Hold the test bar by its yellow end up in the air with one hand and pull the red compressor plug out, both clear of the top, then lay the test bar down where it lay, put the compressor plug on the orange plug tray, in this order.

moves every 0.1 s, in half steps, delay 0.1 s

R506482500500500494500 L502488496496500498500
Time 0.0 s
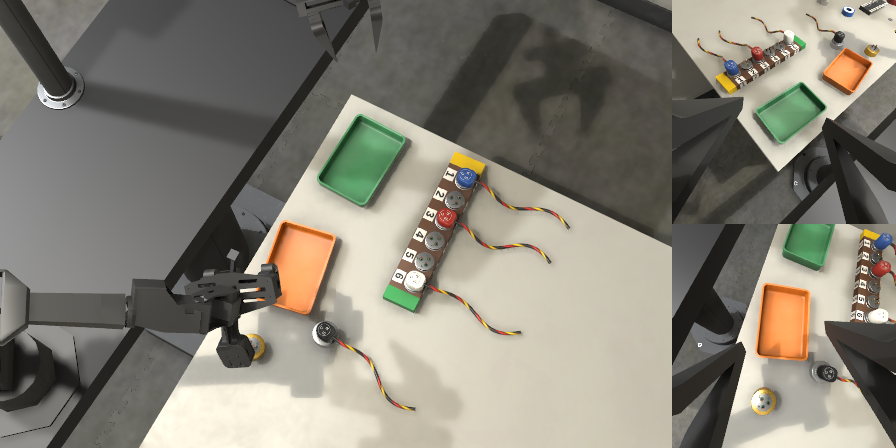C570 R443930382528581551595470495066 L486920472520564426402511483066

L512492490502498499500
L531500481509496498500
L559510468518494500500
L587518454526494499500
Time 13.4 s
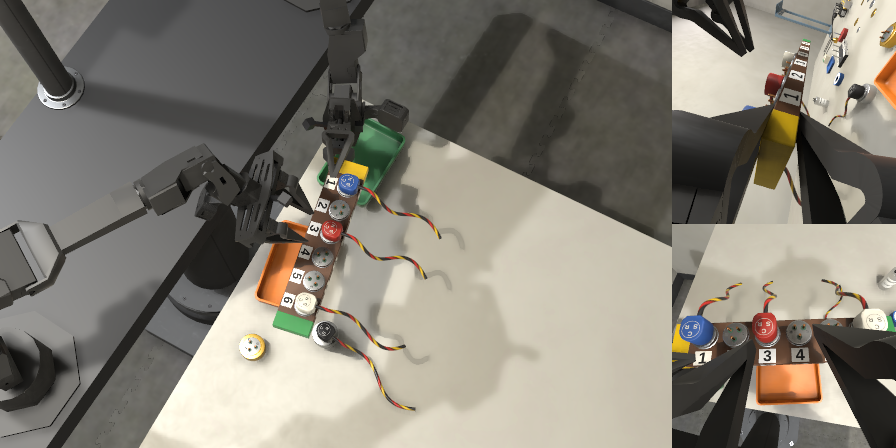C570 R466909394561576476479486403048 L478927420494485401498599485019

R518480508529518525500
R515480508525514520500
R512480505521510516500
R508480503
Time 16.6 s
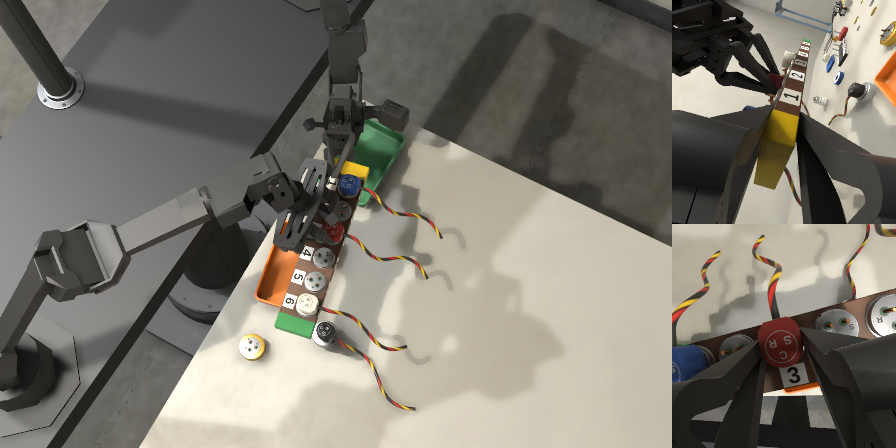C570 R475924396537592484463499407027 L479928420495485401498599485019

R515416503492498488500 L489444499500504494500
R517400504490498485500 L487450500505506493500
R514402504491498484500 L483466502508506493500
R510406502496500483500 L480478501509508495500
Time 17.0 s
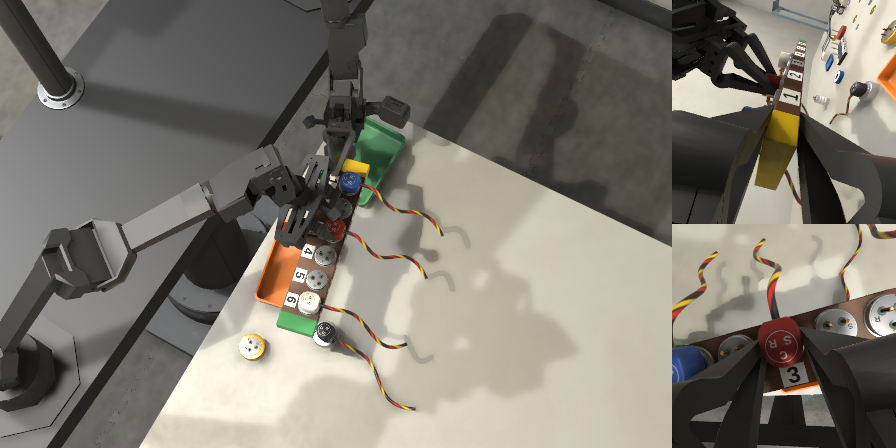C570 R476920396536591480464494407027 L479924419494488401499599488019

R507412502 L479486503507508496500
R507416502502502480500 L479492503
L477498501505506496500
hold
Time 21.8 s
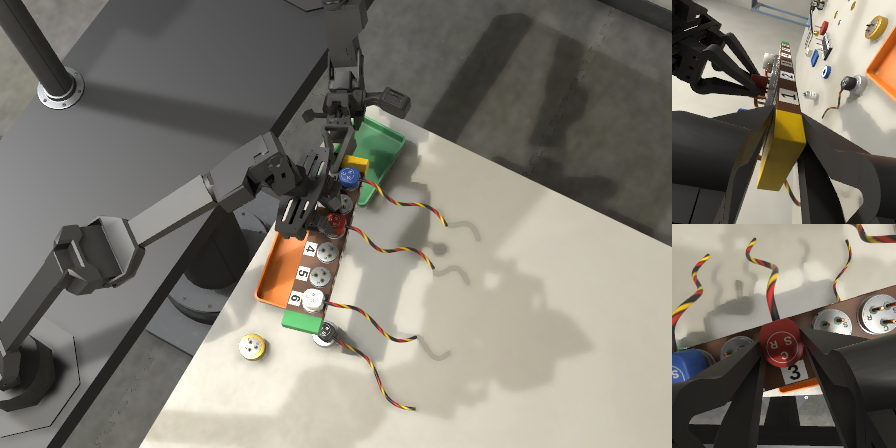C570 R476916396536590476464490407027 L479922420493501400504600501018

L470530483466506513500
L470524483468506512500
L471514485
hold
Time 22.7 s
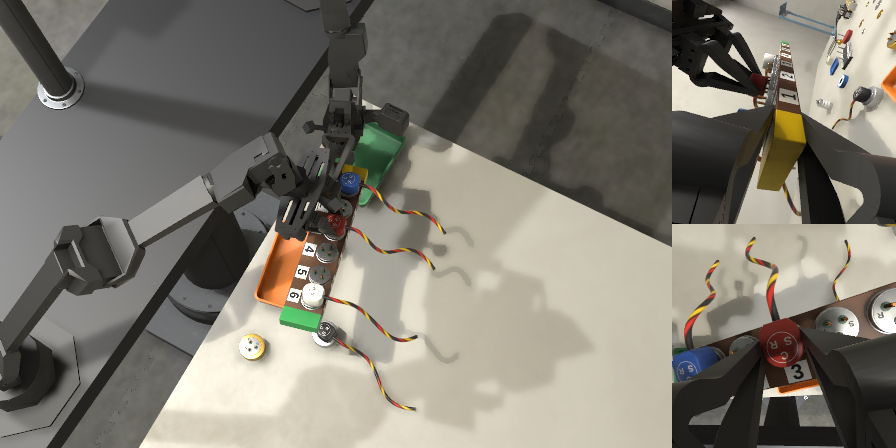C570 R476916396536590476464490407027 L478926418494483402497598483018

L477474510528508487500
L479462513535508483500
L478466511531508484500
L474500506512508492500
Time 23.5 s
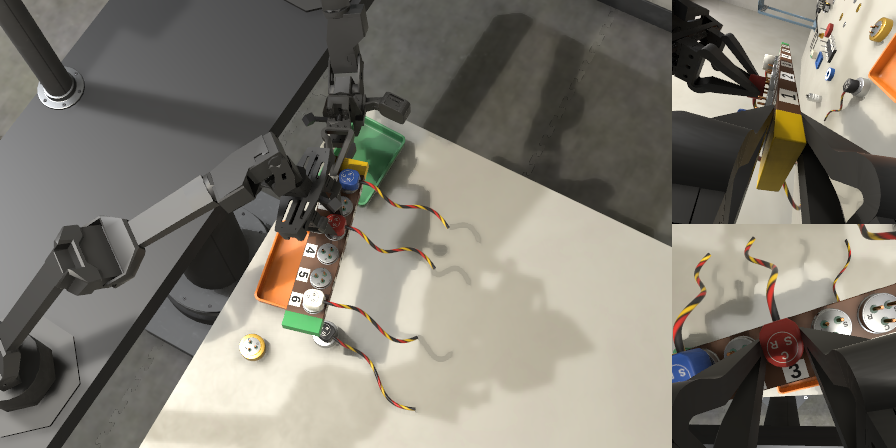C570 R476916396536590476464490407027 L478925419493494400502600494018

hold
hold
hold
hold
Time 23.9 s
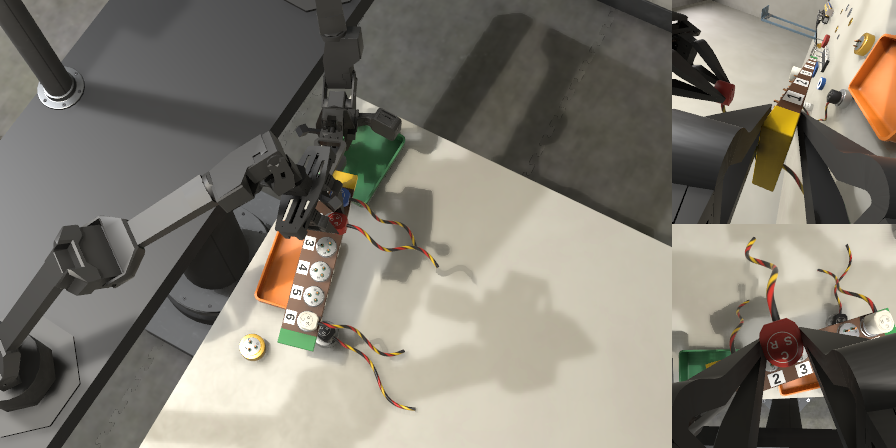C570 R477915396538589476464491407027 L474934419490491401497600491023

L504450489
hold
hold
hold
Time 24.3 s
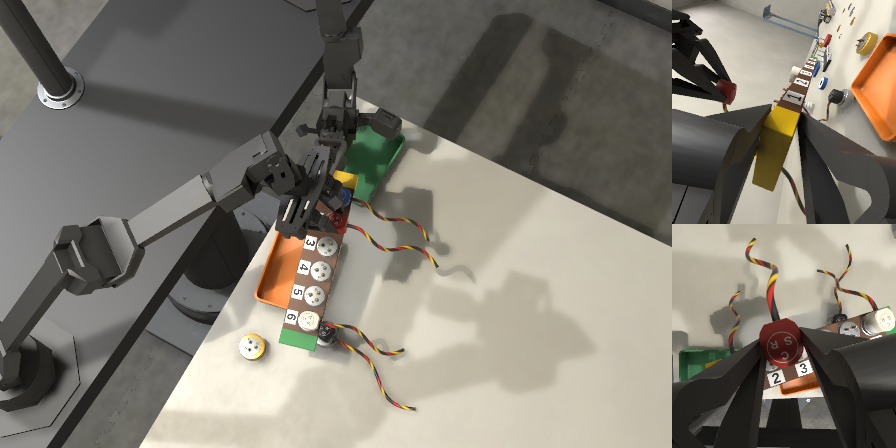C570 R477915396538589476464491407027 L474934419491491401497600491023

hold
hold
hold
hold
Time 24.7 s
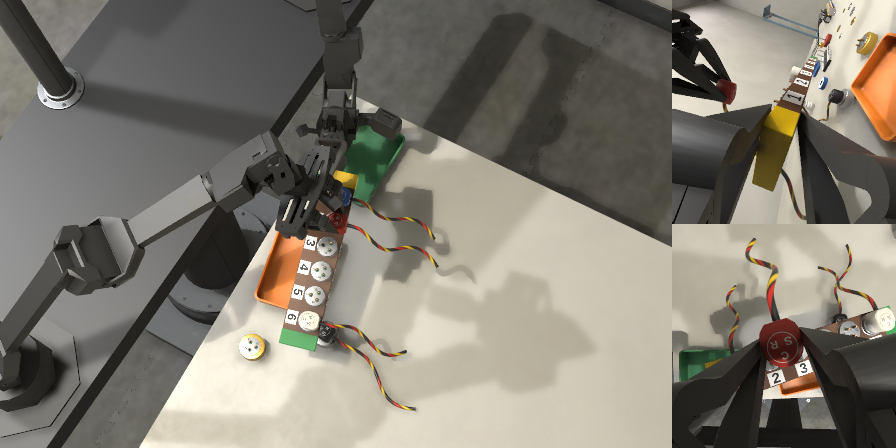C570 R477915396538589476464491407027 L474934419491491401497600491023

hold
hold
hold
hold
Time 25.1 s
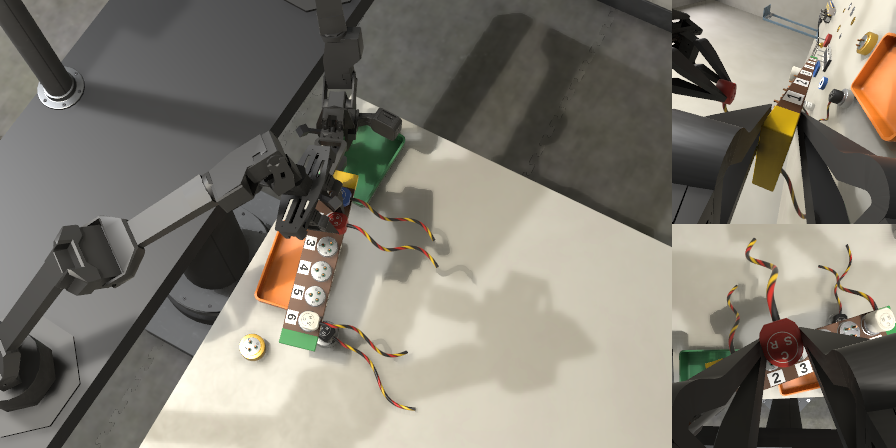C570 R477915396539589476464491407027 L474934419491491401497600491023

hold
hold
hold
hold
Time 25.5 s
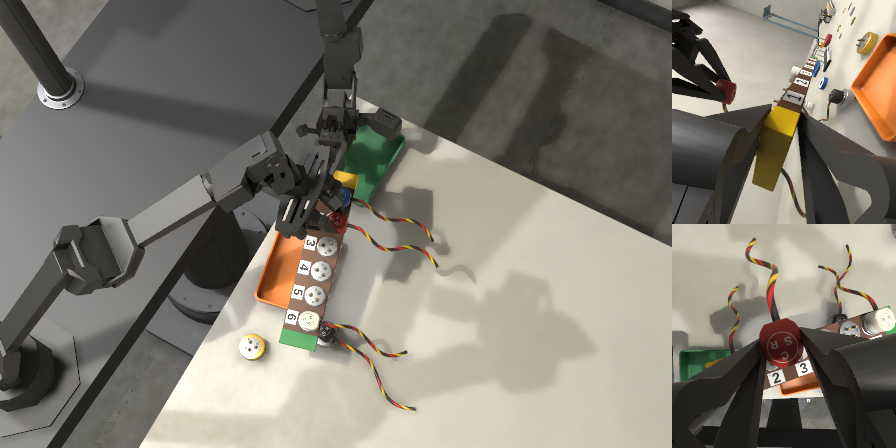C570 R477914396539589476464491407027 L474934418491491401497600491023

L521446503
L541444517486500496500
L565444533486500496500
L587444546485500497500
L601448553482502497500
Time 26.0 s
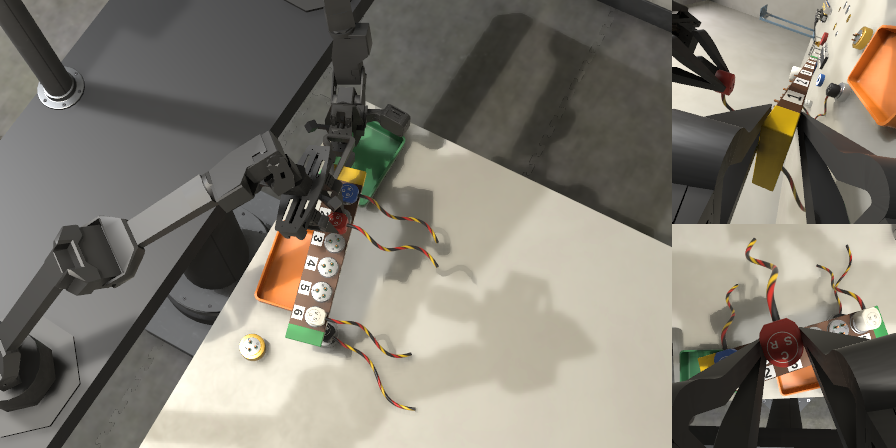C570 R477914396539589476464491407027 L479935422490493401497600493023

L609456557482504500500
L615458557480508498500
L619462556480508496500
L616472556480510496500
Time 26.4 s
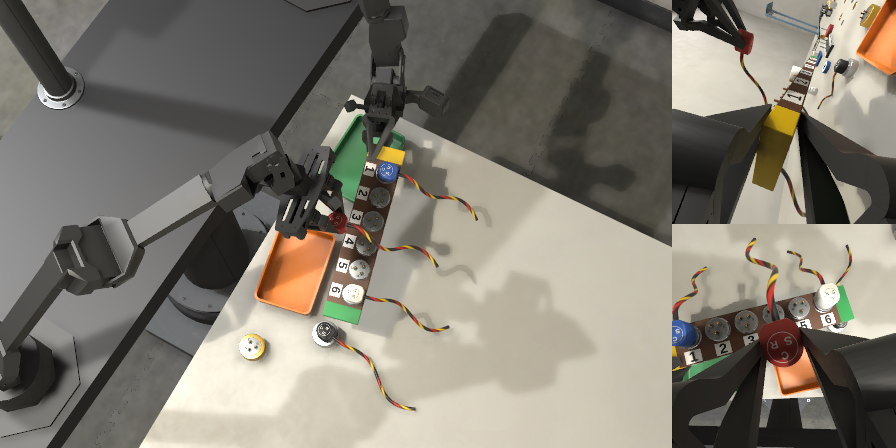C570 R477914396539589476464491407027 L496934431488490401495599490023

L613474556479510494500
L610482558479512494500
L609492560482514494500
L609504557482514494500
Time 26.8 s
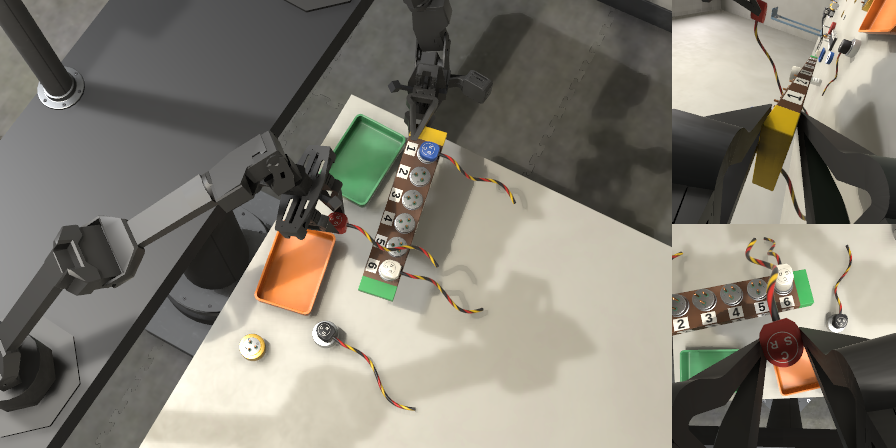C570 R477914396539589476464491407027 L513936440483486403495599486023

L608514558482514494500
L601526556482514494500
L594538554485512495500
L579552546485510495500
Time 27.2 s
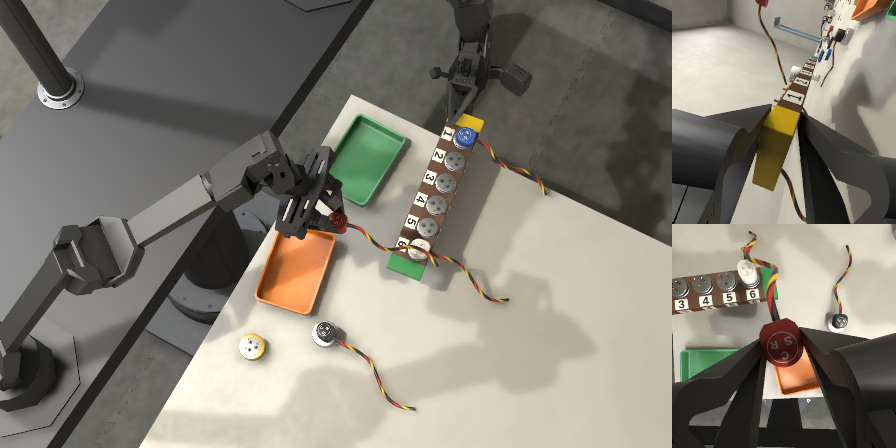C570 R477914396539589476464491407027 L529944449476482405494598483023

L565564536488508492500
L545562522492504491500
L529552509498502489500
L517522501501500486500
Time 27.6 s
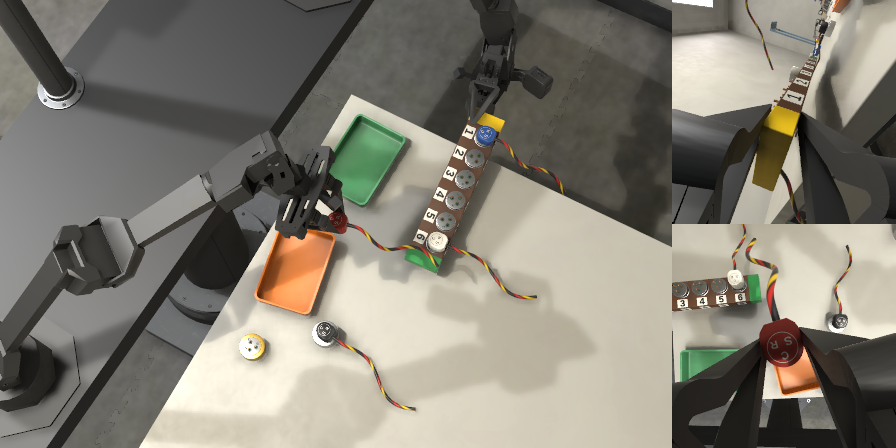C570 R477914396539589476464491407027 L538958455472481406494598482023

L512500495504500486500
L509492495505500485500
L508496493508502485500
L505498493511504485500
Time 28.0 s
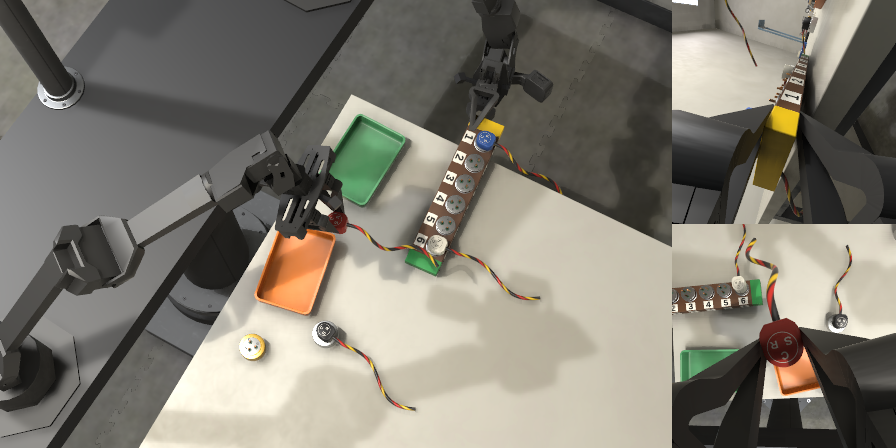C570 R477914396539589476464491407027 L538964455471488405497599489019

L503498495511504485500
L506490495
hold
hold
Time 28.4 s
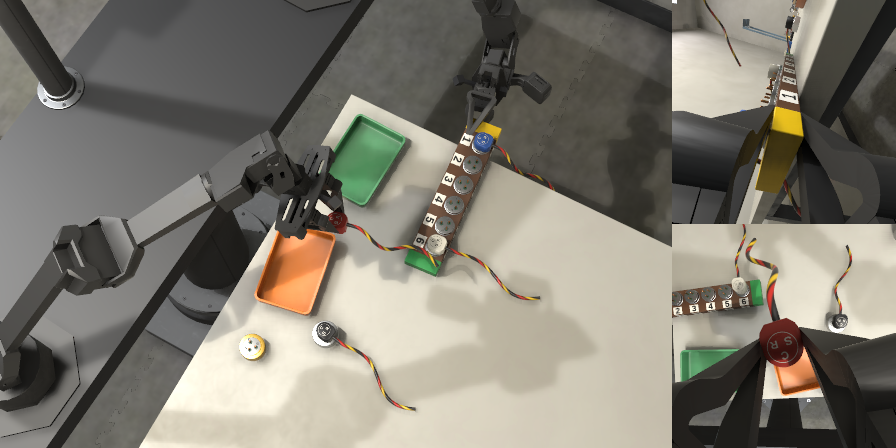C570 R477914396539589476464491407027 L537968455469496405500600495018

hold
hold
hold
hold
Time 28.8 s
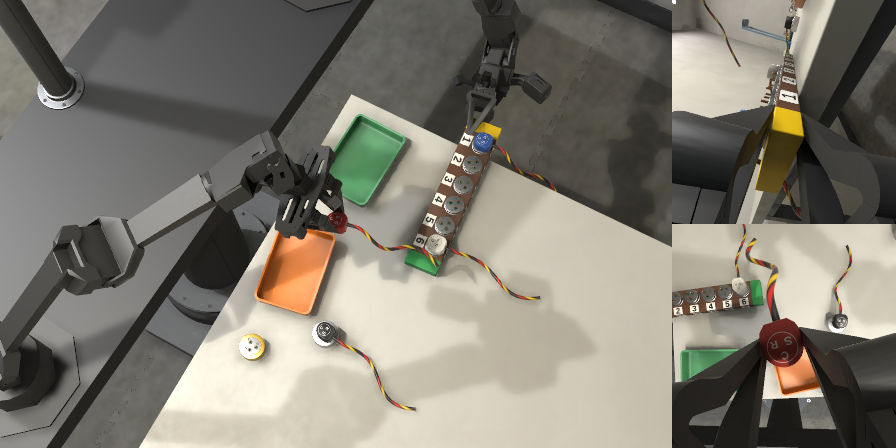C570 R477914396539589476464491407027 L537968455468496405501600496018

L509476495499500493528
hold
hold
hold
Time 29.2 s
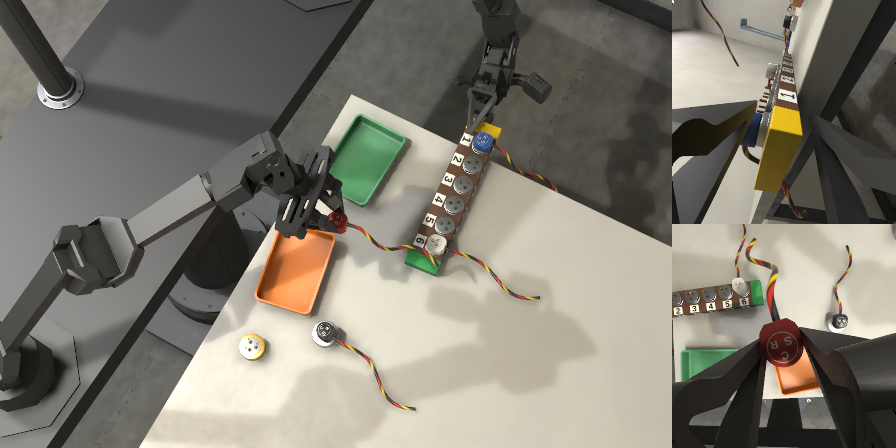C570 R477914396539589476464491407027 L537968455469497405501600496046

L513470500495500494500
L523466515
L534464537492500494500
L545474562493498495500
L548484575496498495500
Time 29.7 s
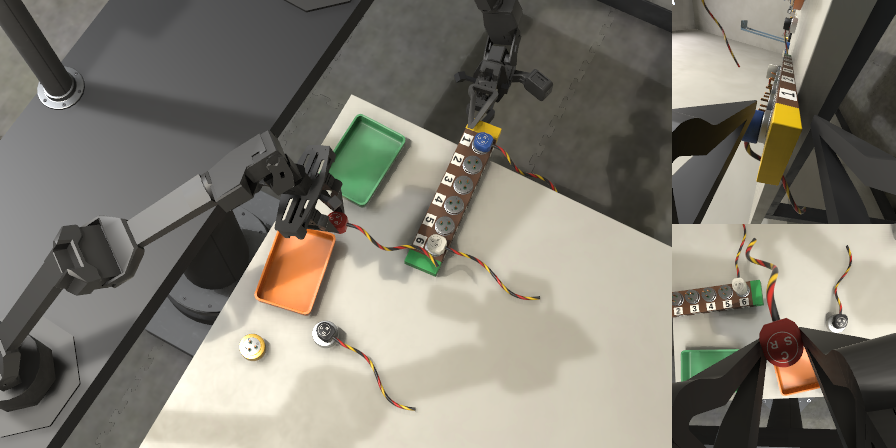C570 R477914396539589476464491407027 L538968457468496405501600496046

L539484564511500491500
L529482543524504485500
L523476520533506480500
L521472509536508474500
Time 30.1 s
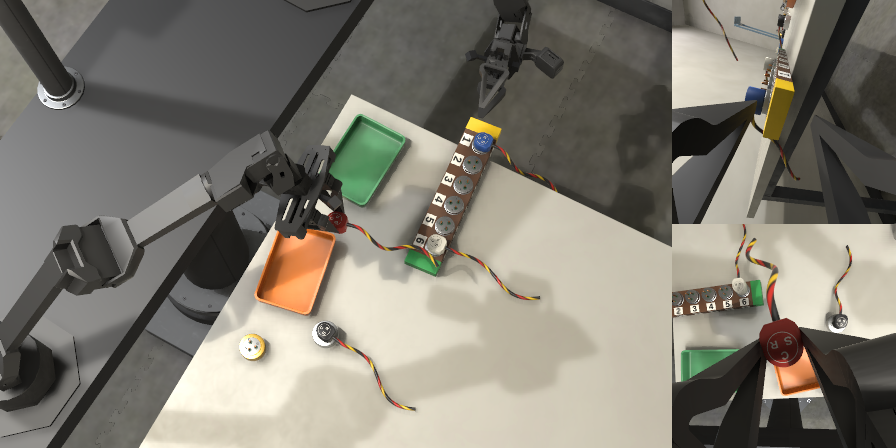C570 R477914396539589476464491407027 L543968467468504406503600503046

L524474500536508474500
L527474495538508473500
L531470490538508473500
L531466484535510473500
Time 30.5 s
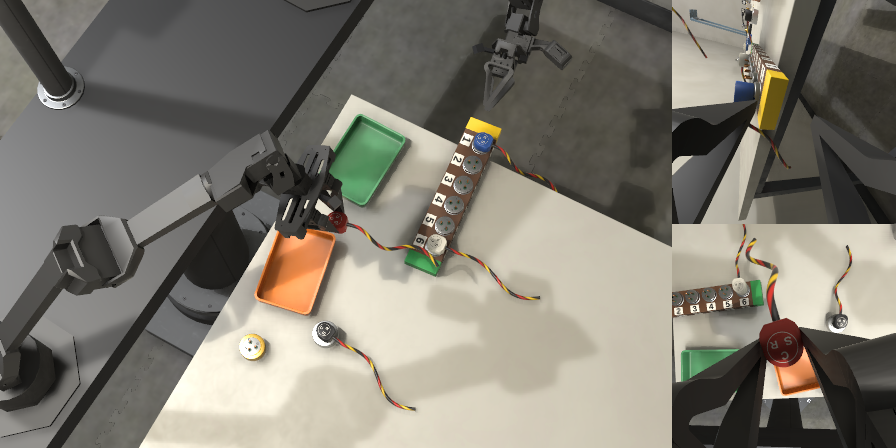C570 R477914396539589476464491407027 L545968468465527410513596524046

L528466484529508475500
L527466485523506478500
hold
hold
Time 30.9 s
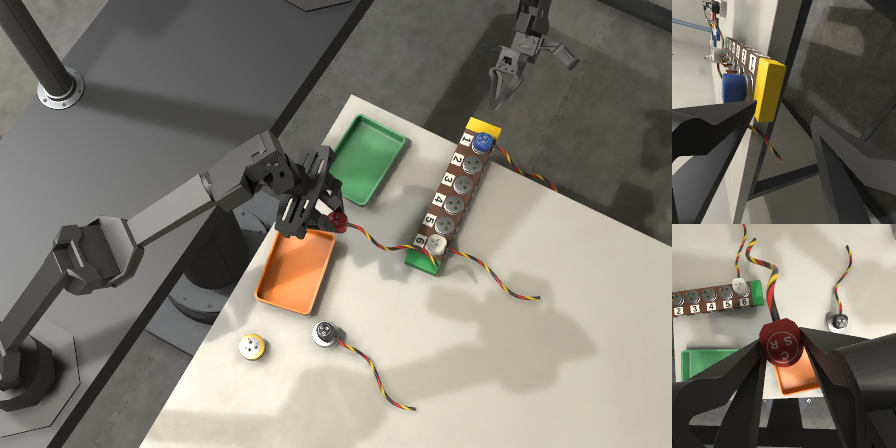C570 R477914396539589476464491407027 L548968467464545418522589540046

hold
L515468493498500491463
hold
L515468490497500490500
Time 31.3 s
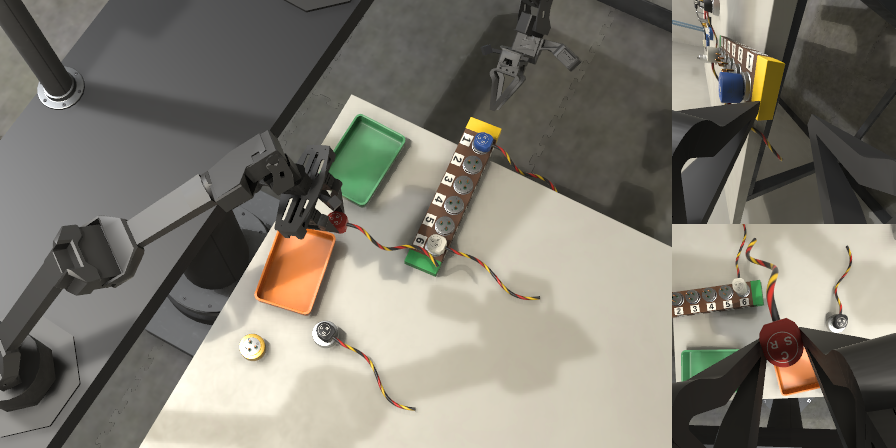C570 R477914396539589476464491407027 L548968467465548420524588542025

hold
hold
R489450499505502488500 L510466484
R475456498508504488500 L505464472495500494500
R459476495510506487500 L495462454496502495500
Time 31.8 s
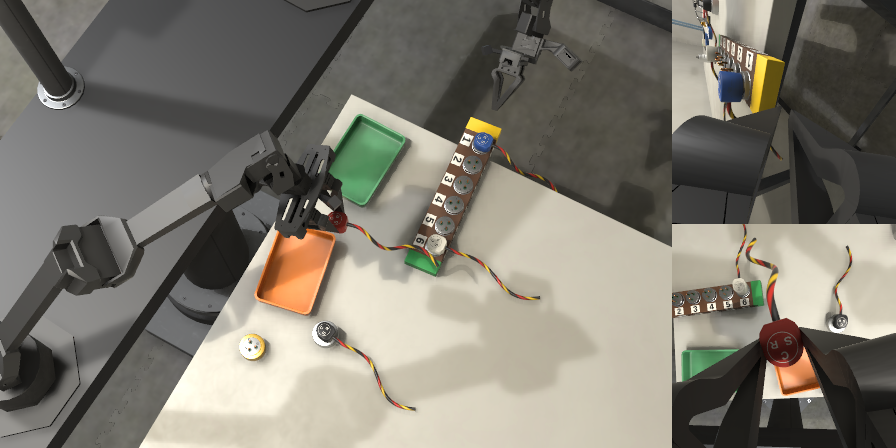C570 R477914396539589477463492407027 L548968467465548420524588542008

R449500496511508488500 L481464435496504498500
R445522500511508491500 L473470423496506498500
R444534503510508494500 L471482420497504500500
R446542504509508495500 L472488421497504500500
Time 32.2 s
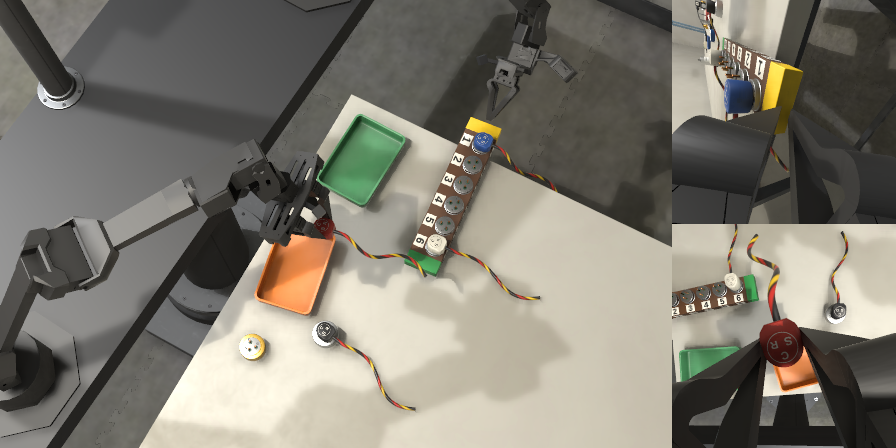C570 R471918395540589478458496409027 L544967460463547420523588542008

R449546505509510495500 L469492421
R451548505510512494500 L469490421
R456550504510512494500 L469490427497506497500
R463558503510512497500 L475488437
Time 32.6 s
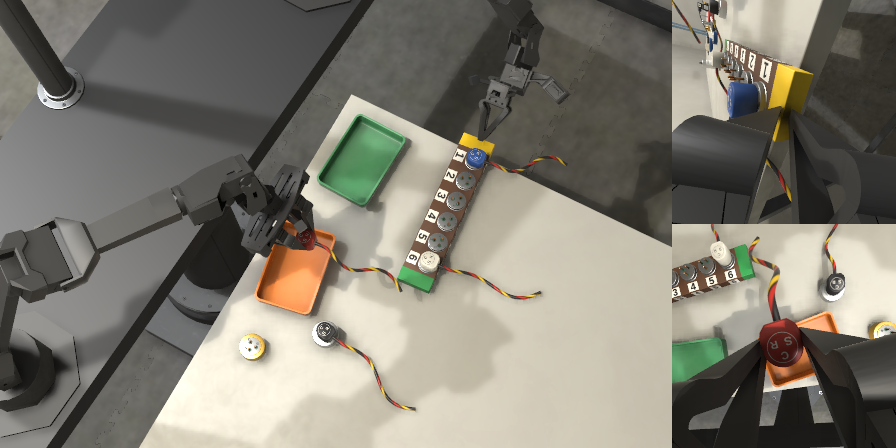C570 R463931395537590478452499412027 L540967450462547420522588541008

R470574502510512499500 L481488450
R480572501508514501500 L486488462
R489564499508514501500
R494546500506510500500
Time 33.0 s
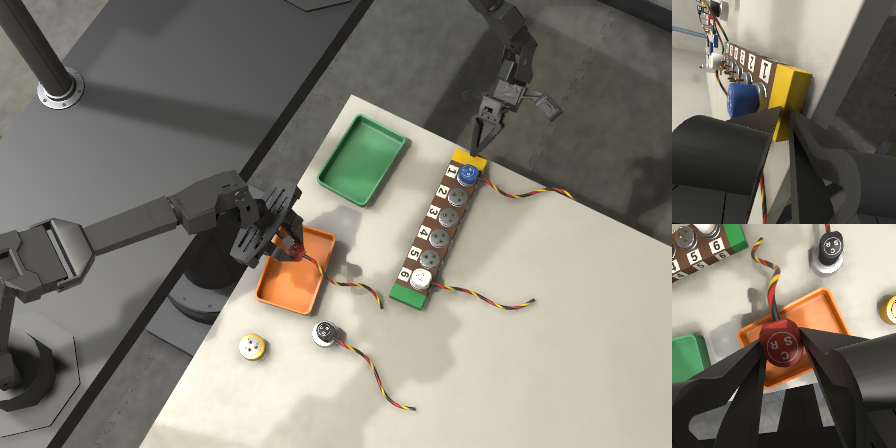C570 R457945394535592480445502416027 L537967444461547421523588541008

R500520500504506499500
hold
hold
R504494499 L501486489
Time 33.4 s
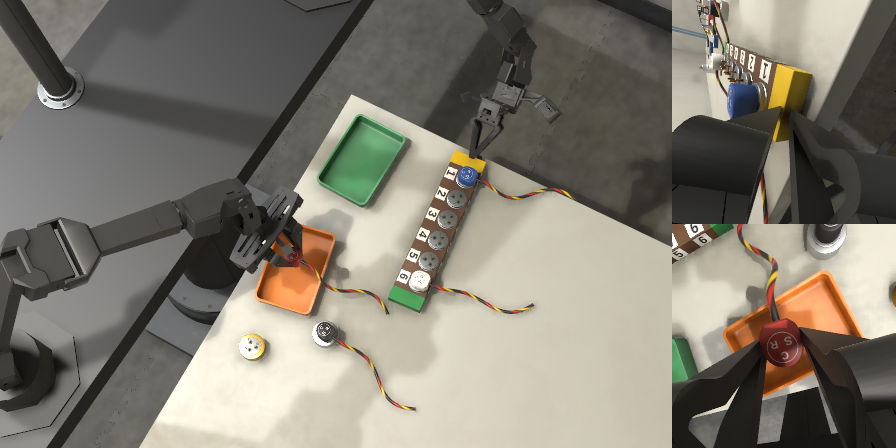C570 R456952394533592480442503419027 L537967443461547421523588541008

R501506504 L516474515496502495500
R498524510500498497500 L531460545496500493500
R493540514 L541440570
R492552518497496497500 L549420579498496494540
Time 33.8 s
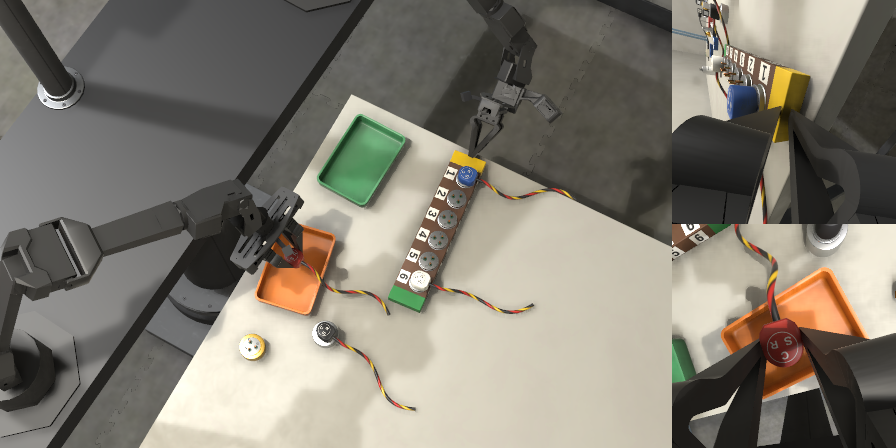C570 R456954394532593480441503419027 L536967445459547422523588541008

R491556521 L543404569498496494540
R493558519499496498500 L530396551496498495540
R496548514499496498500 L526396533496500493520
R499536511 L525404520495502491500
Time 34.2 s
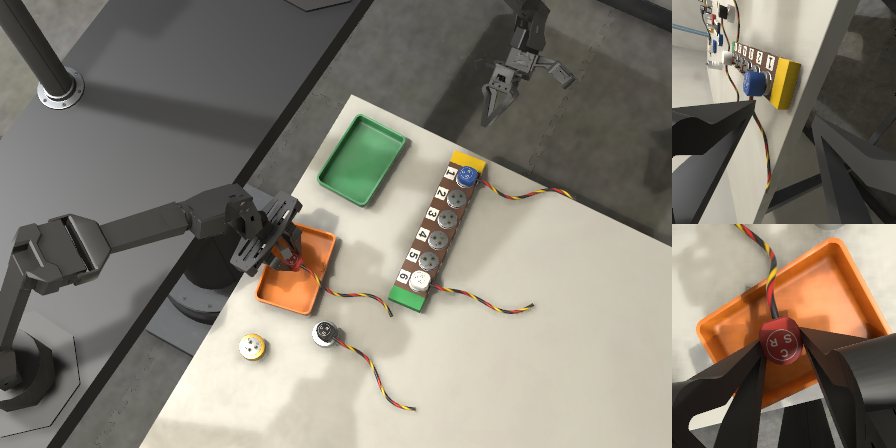C570 R454964396532592479442502419027 L543957456461548421523588542049

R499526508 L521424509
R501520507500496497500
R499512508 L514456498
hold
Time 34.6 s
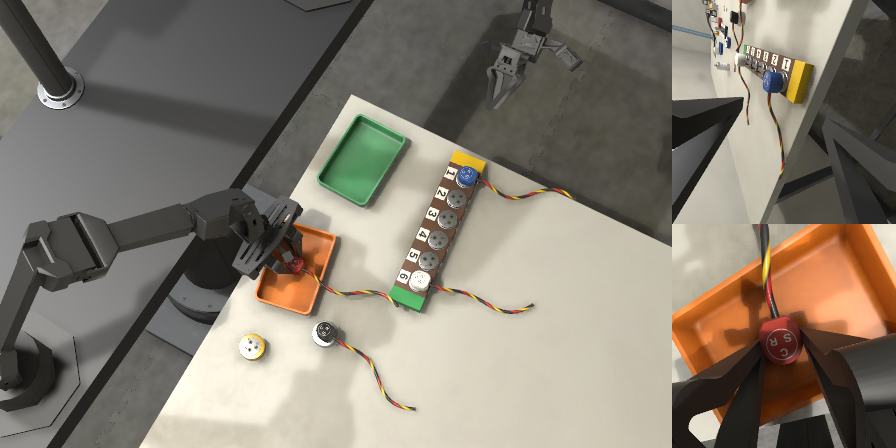C570 R454970397533592479443501418027 L545949459461548421524588542066

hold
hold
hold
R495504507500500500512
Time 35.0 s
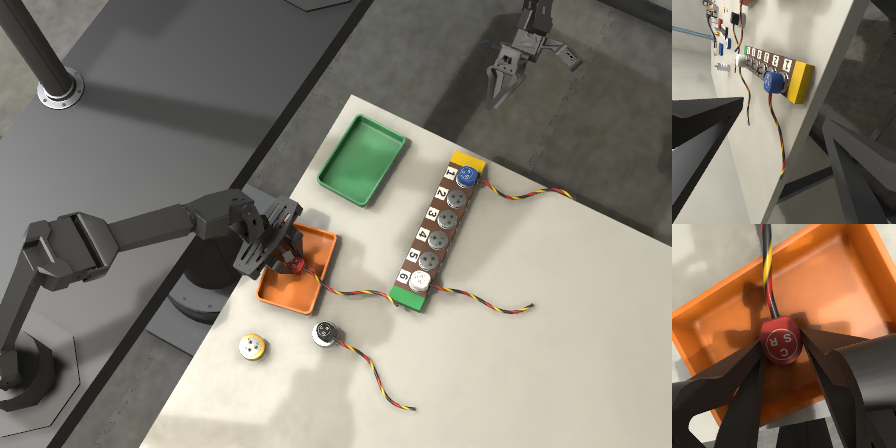C570 R455970397534592479444502417027 L545949459460548422524588542066

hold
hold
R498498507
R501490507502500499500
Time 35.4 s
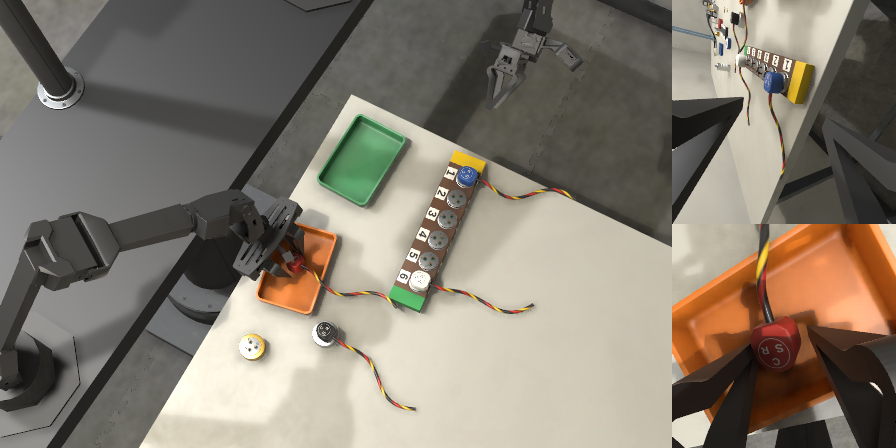C570 R454971397533592479444501417039 L545949459460548422524588542066

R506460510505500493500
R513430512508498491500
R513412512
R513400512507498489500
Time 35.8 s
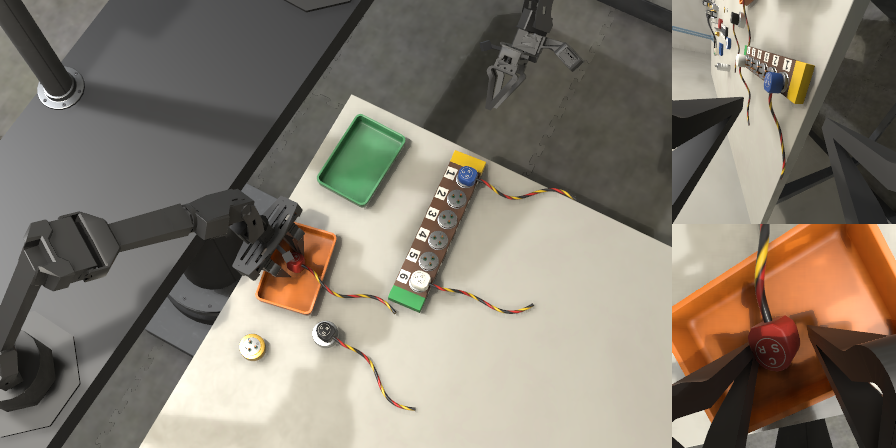C570 R454970397533592479444501417039 L545949459460548422524588542066

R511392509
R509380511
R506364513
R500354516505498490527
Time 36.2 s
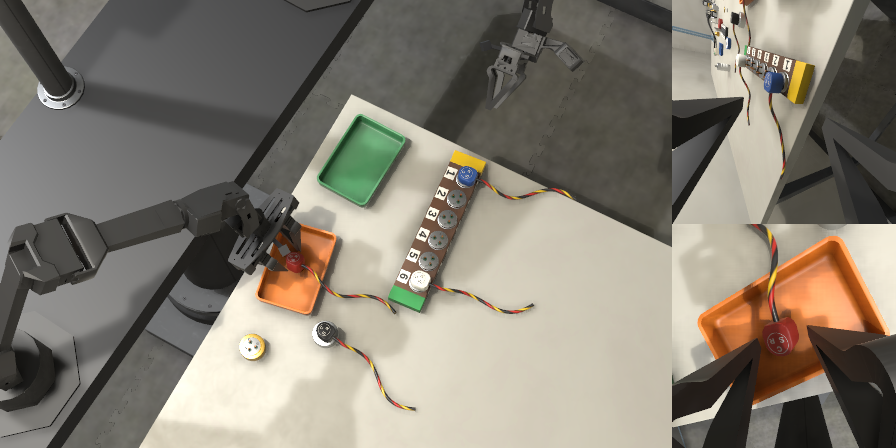C570 R454960397534592479444502417039 L545949459460548422524588542066

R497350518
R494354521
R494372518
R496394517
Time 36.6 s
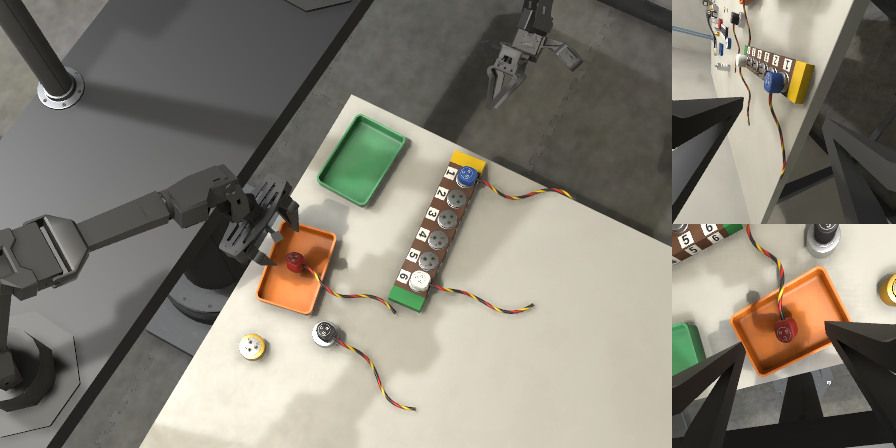C570 R452943398534592479444502417066 L545949459460548422524588541066

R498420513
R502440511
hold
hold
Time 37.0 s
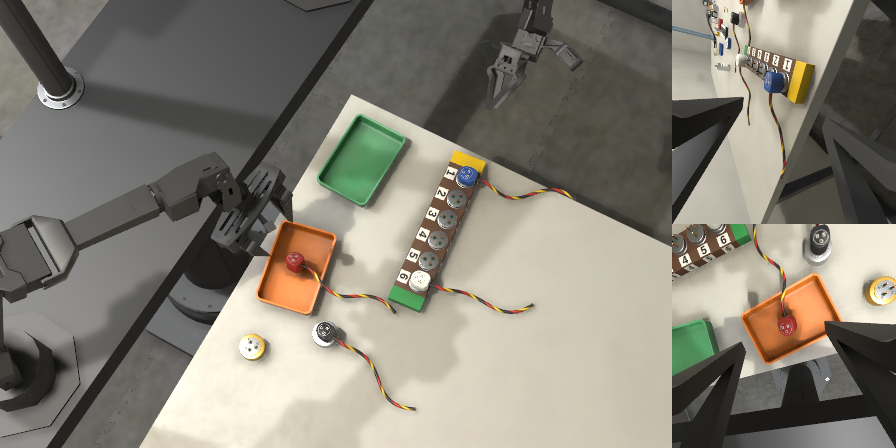C570 R451935398534592479444502417066 L545949459460548422524588541066

hold
hold
hold
hold
